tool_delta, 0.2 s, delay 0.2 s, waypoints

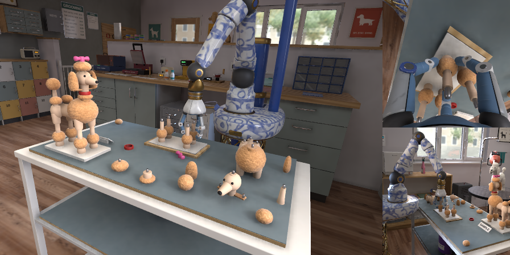R 26 317 890, 1 100 0, -43 0 -90, 38, tips 0 -25 146, 24 14 146, -25 14 146. Base. Camera 385, 2 31 95, 100 -5 0

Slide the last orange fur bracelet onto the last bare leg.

R500500499499499500505t500497500i503501500m497501500 B500500500
